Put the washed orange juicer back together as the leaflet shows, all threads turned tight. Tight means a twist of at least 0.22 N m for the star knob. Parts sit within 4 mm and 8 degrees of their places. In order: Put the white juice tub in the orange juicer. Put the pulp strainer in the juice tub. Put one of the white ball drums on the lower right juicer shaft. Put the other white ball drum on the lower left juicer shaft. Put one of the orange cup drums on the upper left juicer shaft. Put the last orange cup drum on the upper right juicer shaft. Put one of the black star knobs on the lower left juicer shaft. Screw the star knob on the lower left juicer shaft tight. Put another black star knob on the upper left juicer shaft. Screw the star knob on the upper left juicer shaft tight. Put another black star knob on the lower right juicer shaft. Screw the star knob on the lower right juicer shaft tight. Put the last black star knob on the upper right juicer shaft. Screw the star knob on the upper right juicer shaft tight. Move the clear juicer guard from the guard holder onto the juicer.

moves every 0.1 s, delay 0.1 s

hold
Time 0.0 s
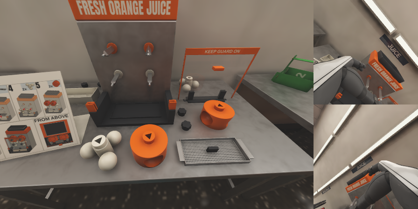C540 R578477292401506515512466593096t515488623i521606624m504606625e637549232 L418478310589511544545472415096t515512623i523395624m506394625e370534246 E501539

hold
Li501500500
Li502500500m501500500
Lm502500500
hold
hold
Li501500500
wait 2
L501500500502503503500
L502500500506507508500
L503501500509510511500
L503501500509511512500
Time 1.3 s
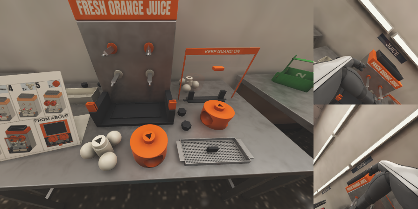C540 R578477292401506515512466593096t515488623i521606624m504606625e637549232 L418478310590515540543478412096t515512623i524395624m506394625e370534246 E501539

L503500500509511512500
L503500500510511511500
L504502500510510511500
L504502499510510511500
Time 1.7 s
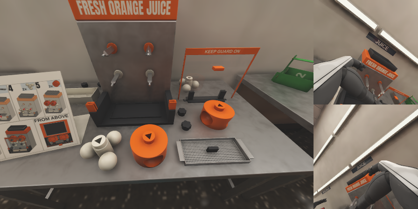C540 R578477292401506515512466593096t515488623i521606624m504606625e637549232 L420479310593526528529498404096t515512623i524395624m506394625e371535249 E501539

L504501499510511511500
L504502499511511511500
L504502499511511511500
L504502499511511511500
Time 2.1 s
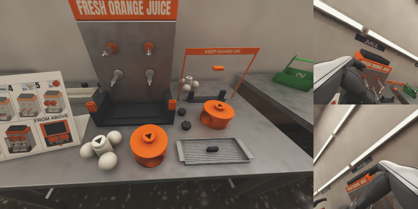C540 R578477292401506515512466593096t515488623i521606624m504606625e637549232 L422480309591537518513517402096t515512623i524395624m506394625e373536253 E501539

L504502499511510511500
L504502499511510511500
L504502498511511510500
L504503498511511510500
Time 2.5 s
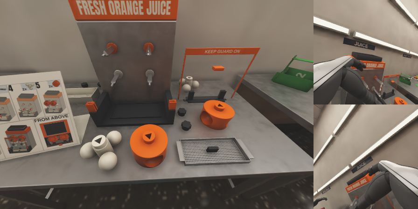C540 R578477292401506515512466593096t515488623i521606624m504606625e637549232 L423481308586550512494533406096t515512623i524395624m506394625e375536258 E501539

L504503498511510511500
L505502498511510511500
L505502498511511510500
L504503499511511510500
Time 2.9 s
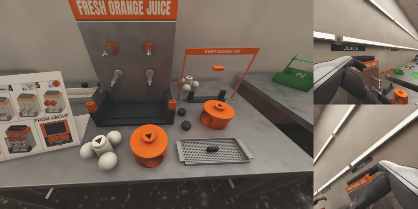C540 R578477292401506515512466593096t515488623i521606624m504606625e637549232 L425483307579561508473546415096t515512623i524395624m506394625e378535263 E501539

L504503498512510510500
L505503498511510510500
L505503498511511510500
L504503498511511510500
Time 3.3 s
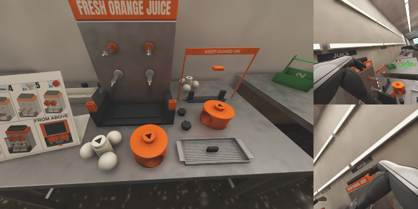C540 R578477292401506515512466593096t515488623i521606624m504606625e637549232 L426485306570571507453553430096t515512623i524395624m506394625e381533268 E501539

L504503498511510511500
L505502497512510511500
L505503498512511510500
L504503498511511510500e505492504
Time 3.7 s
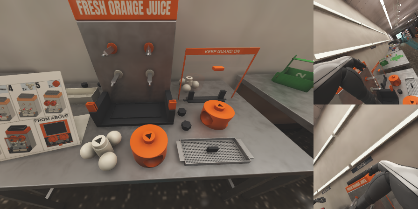C540 R578477292401506515512466593096t515488623i521606624m504606625e637549232 L428486305560580510435555448096t515512623i524395624m506394625e385530272 E501539

L504503498510510509500e500491498
L504502497509509508500e499490497
L502502498506506506500e498493496
L501501499504503504500
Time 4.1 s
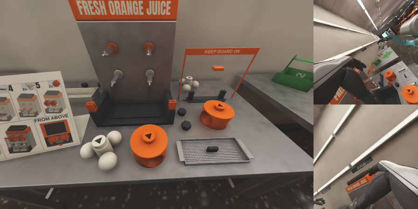C540 R578477292401506515512466593096t515488623i521606624m504606625e637549232 L429488305550585515421552468096t515512623i524395624m506394625e386527272 E501539

L500500500502502502500
hold
hold
hold
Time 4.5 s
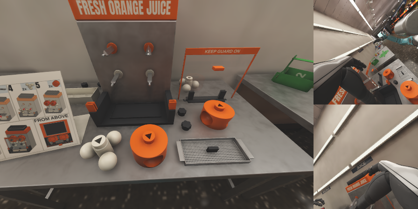C540 R578477292401506515512466593096t515488623i521606624m504606625e637549232 L429488304547587516418550473096t515512623i524395624m506394625e386525272 E501539

R500498499 L500498499
R500493498e499494500 L500493498e502494499
R500486497e499488499 L500486497e504488499
R500480497501500500500e499481497 L500480497501500500500e506482499
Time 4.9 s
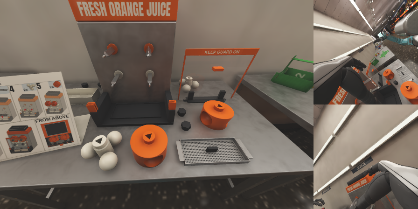C540 R578477292401506515512466593096t515488623i521606624m504606625e637550233 L429488305547587516418550473096t515512623i524395624m506394625e386526273 E501539

R500477499e500475493 L500477499e508477500
R500473499e501470491 L500474500e509473499
R500477499e500475493 L500478499e507477498
R500479500e499477495 L500479500e506478497
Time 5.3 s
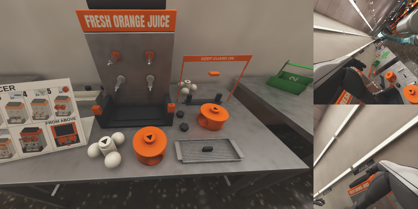C540 R578475296401506515512465593096t515488623i521606624m504606625e637547235 L429486309548586516418550473096t515512623i524395624m506394625e390525277 E501539

R500478501e499476495 L500477500e506476496
R500477500e499476496 L501477500e505475495
R500479500e499477497 L501479500e504477495
R500481501e499480498 L500481501e504479496
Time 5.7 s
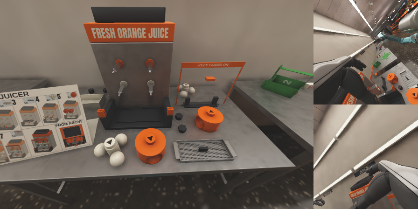C540 R578476301401506515512465593096t515488623i521606624m504606625e637547238 L430486314547586516418550473096t515512623i524395624m506394625e392525281 E501539

R500482501e498482500 L500482501e505481497
R500480501e498481501 L500480501e505478497
R500482501e498483500 L499482500e503481496
R500483501e498483501 L500483501e504481496
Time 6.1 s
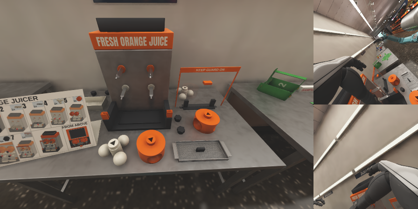C540 R578476305401506515512465593096t515488623i521606624m504606625e636547242 L430486318547587516418550473096t515512623i524395624m506394625e394523283 E501539

R500484501e498485501 L500484501e504482497
R500483501e497485502 L500483501e504481497
R500481501e497483503 L500481501e505479497
R500482501e497484503 L500483502e505480498
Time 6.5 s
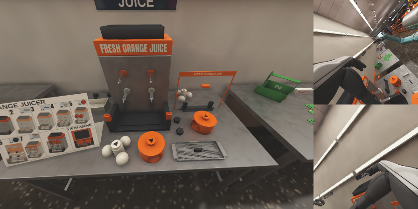C540 R578477309401506515512465593096t515488623i521606624m504606625e635548246 L430487322547586517418550473096t515512623i524395624m506394625e396523285 E501539

R500488502e497487502 L500488502e504485499
R500493503499500500500e497492500 L500493502e503491499
Re498497501 L500497501499500500500e502497501
R500500501 L500500501
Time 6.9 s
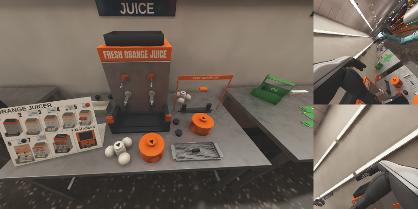C540 R578479313401506515512466593096t515488623i521606624m504606625e634550250 L430490326547586516418550473096t515512623i524395624m506394625e398524288 E501539

hold
hold
hold
B500501499
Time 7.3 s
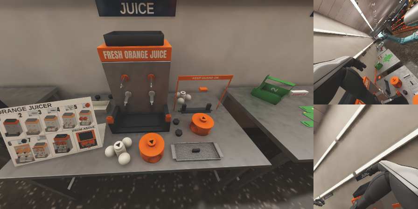C540 R578479314401506515512466593096t515488623i521606624m504606625e634550251 L430490326547587516418550472096t515512623i524395624m506394625e398524288 E501539

B502506497
B505514493
B508523489
B511532485
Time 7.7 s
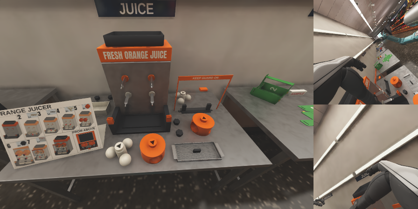C540 R578479313401506515512466593096t515488623i521606624m504606625e634550251 L430490326547587516418550472096t515512623i524395624m506394625e399524287 E501539

B514539481
B517545478
B519550475
B521554472
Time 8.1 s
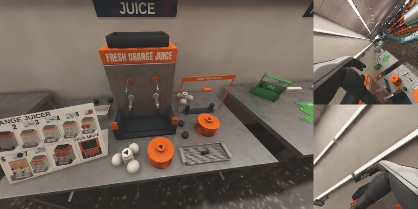C540 R578479313401506515512466593096t515488623i521606624m504606625e636550251 L430490326547587516418550472096t515512623i524395624m506394625e400524286 E501539

B522558471
B523561470
B524563469
B524563468
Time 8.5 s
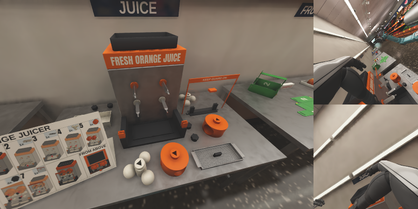C540 R578479313401506515512466593096t515488623i521606624m504606625e637550251 L430490326547587516418550473096t515512623i524395624m506394625e401523285 E501539

B524562468
B523560470
B521557472
B520554473
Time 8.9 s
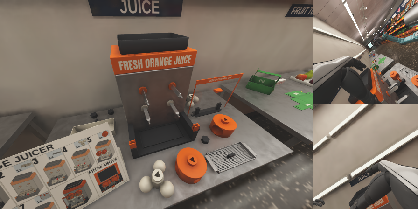C540 R578479313401506515512466593096t515488623i521606624m504606625e637550251 L430490326547587516418550473096t515512623i524395624m506394625e401523285 E501539

B518549475
B516543478
B513536482
B511529486
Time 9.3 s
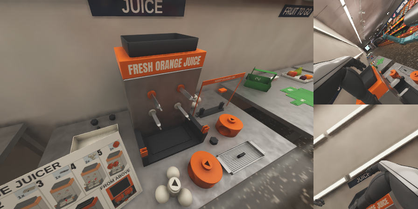C540 R578479313401506515512466593096t515488623i521606624m504606625e636550251 L430490326547587515418550473096t515512623i524395624m506394625e400523286 E501539

B508521490
B505513493
hold
hold
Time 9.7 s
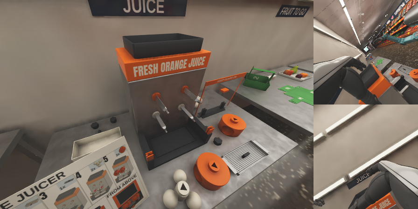C540 R578479313401506515512466593096t515488623i521606624m504606625e634550250 L430490326548587515418550473096t515512623i524395624m506394625e399523287 E501539

hold
hold
hold
hold
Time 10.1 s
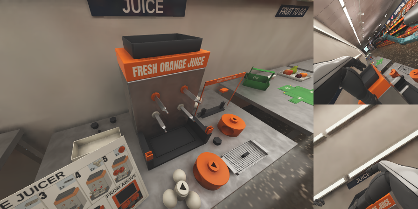C540 R578479313401506515512466593096t515488623i521606624m504606625e634550251 L430490326547587516418550473096t515512623i524395624m506394625e398523288 E501539

hold
hold
L500501501500500501500
L501504503501500503500
L502507505503500505500e497501498
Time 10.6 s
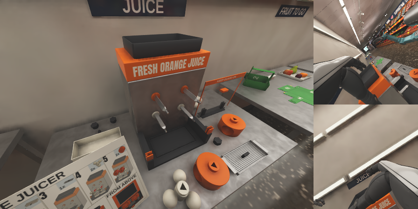C540 R578479313401506515512466593096t515488623i521606624m504606625e634550251 L430490326546587516417549473096t515512623i524395624m506394625e399523288 E501539

L502512508504500508500e494502496
L501516511505500510500e493502495
L500521514506501513500e493502495
L500527516506502515500e492502495
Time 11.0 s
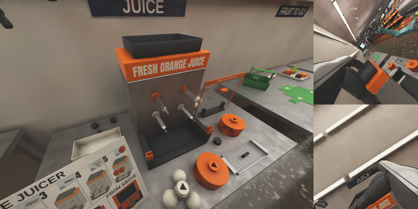C540 R578479313401506515512466593096t515488623i521606624m504606625e634550251 L430496330535591522411540476096t515512623i524395624m506394625e397524287 E501539

L498533517506503517500e491504494
L496539518505504519500e489503492
L492545518504505520500e489504492
L489550516503507520500e488505491
